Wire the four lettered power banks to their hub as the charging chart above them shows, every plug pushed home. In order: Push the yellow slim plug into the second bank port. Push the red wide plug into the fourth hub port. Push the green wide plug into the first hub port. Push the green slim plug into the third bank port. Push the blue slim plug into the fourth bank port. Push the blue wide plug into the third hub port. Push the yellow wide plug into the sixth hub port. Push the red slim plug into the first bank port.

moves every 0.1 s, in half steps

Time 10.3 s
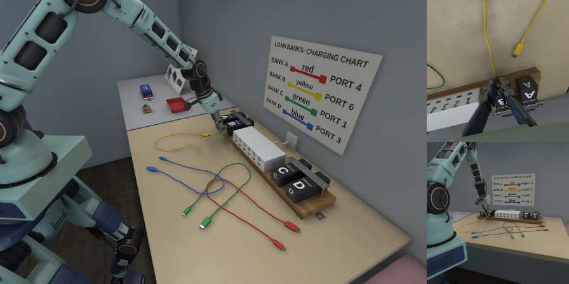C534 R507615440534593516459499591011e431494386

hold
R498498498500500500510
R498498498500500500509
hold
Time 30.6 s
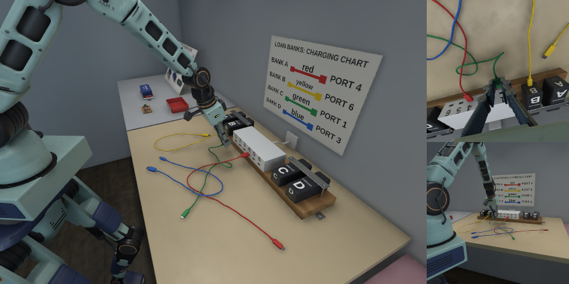C534 R510615418532593515459499591016e432491373

R521500510
R515502507
R513508507
R515504507
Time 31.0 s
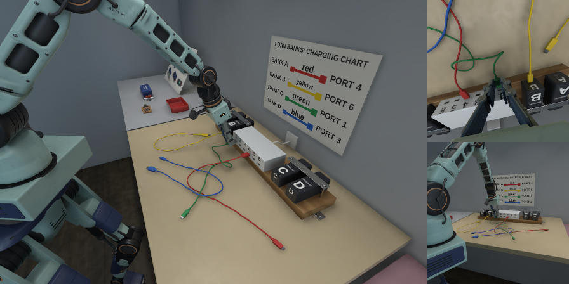C534 R513615420532594515459500591016e435493374

R519500508
R523500510
R527502511
hold
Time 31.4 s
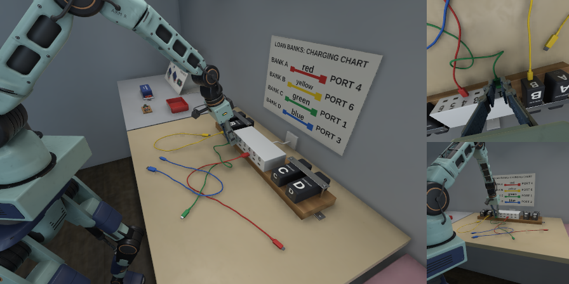C534 R515615421531594514459500591016e436495374

R517502506
R508502503
R500502500
R498502498
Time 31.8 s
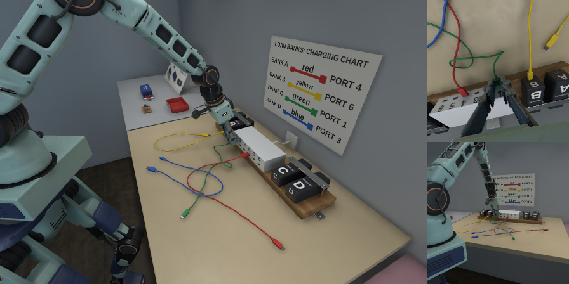C534 R515615421532594515459500591016e436494374

hold
hold
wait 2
R498500500500500500510
R498500500500500500507
